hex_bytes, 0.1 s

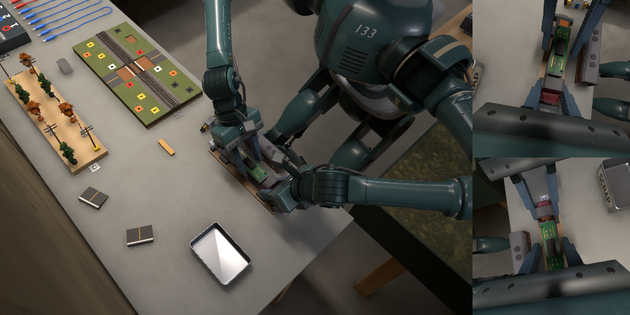R 58 729 451, 34 87 -37, -74 0 -67, 42. L 111 748 393, -39 82 42, 74 0 67, 34. Camera 789, 3 84 54, 100 -4 0

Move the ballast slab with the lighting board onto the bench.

800800800800800800C53800800800800800800C41
